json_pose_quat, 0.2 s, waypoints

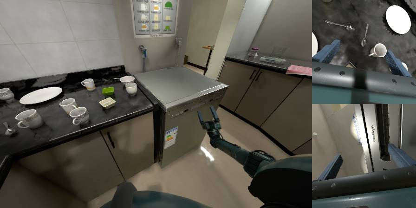R 547 -466 772, 77 8 64, 63 14 -77, 110. L 447 461 1043, 52 45 -72, 75 -64 15, 110. Base. Head -14 37. Camera 114 -21 1225, 78 -19 -60, -24 -97 0
{"right": {"position": [0.547, -0.466, 0.772], "rotation": [0.695, -0.305, 0.296, -0.580], "gripper": 0.110}, "left": {"position": [0.447, 0.461, 1.043], "rotation": [0.092, -0.830, -0.414, -0.361], "gripper": 0.110}, "base": [0.000, 0.000, 0.000], "head": [-0.245, 0.645]}

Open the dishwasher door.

{"right": {"position": [0.556, -0.466, 0.773], "rotation": [0.695, -0.302, 0.305, -0.576]}, "head": [-0.242, 0.645]}
